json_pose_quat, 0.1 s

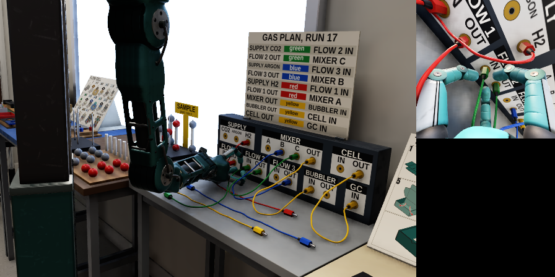R 486 356 50, 93 36 -11, 37 -80 48, 30, tips 0 -23 137, 20 12 137, -21 12 136. Base. Camera -50 -882 456, 31 93 -22, 95 -31 3
{"arm": {"position": [0.486, 0.356, 0.050], "rotation": [0.042, 0.675, 0.315, 0.666], "gripper": 0.030, "thumb": [0.000, -0.023, 0.137], "index": [0.020, 0.012, 0.137], "middle": [-0.021, 0.012, 0.136]}, "base": [0.000, 0.000, 0.000]}

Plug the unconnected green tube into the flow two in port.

{"arm": {"position": [0.467, 0.349, 0.056], "rotation": [0.042, 0.675, 0.314, 0.667], "thumb": [0.000, -0.024, 0.137], "middle": [-0.021, 0.012, 0.137]}, "base": [0.000, 0.000, -0.001]}
